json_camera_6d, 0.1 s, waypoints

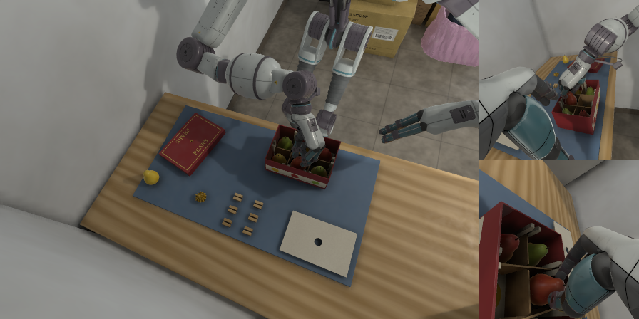R 207 -4 927, -23 66 72, 51 71 -49, 10, tips 22 37 153, 23 79 154, 9 56 78. L 469 -84 746, -11 19 98, 97 -18 14, 119, tips 21 14 152, 30 -130 154, 6 -130 154. Base. Camera 965, -13 -43 -89
{"right": {"position": [0.207, -0.004, 0.927], "rotation": [0.830, -0.253, 0.497, 0.509, 0.709, -0.488], "gripper": 0.010, "thumb": [0.022, 0.037, 0.153], "index": [0.023, 0.079, 0.154], "middle": [0.009, 0.056, 0.078]}, "left": {"position": [0.469, -0.084, 0.746], "rotation": [-0.205, -0.965, 0.160, 0.973, -0.183, 0.142], "gripper": 0.119, "thumb": [0.021, 0.014, 0.152], "index": [0.030, -0.130, 0.154], "middle": [0.006, -0.130, 0.154]}, "base": [0.000, 0.000, 0.000]}

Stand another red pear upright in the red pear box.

{"right": {"position": [0.209, 0.001, 0.938], "rotation": [0.839, -0.256, 0.479, 0.498, 0.715, -0.490], "gripper": 0.000, "thumb": [0.023, 0.050, 0.149], "index": [0.025, 0.067, 0.152], "middle": [0.009, 0.056, 0.078]}, "left": {"position": [0.469, -0.084, 0.746], "rotation": [-0.206, -0.966, 0.155, 0.972, -0.185, 0.143], "gripper": 0.119, "thumb": [0.021, 0.013, 0.152], "index": [0.030, -0.130, 0.154], "middle": [0.006, -0.130, 0.154]}, "base": [0.000, -0.001, -0.001]}
